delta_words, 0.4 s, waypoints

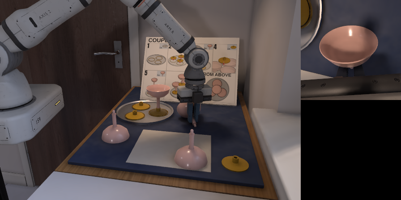R 146 389 834, -1 100 1, 99 0 17, 11. Camera 422, -1 35 94, 100 2 0

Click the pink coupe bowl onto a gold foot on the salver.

R left 17 up 76 away 5 tipaway 12 ccw 1 tipleft 2 close 4
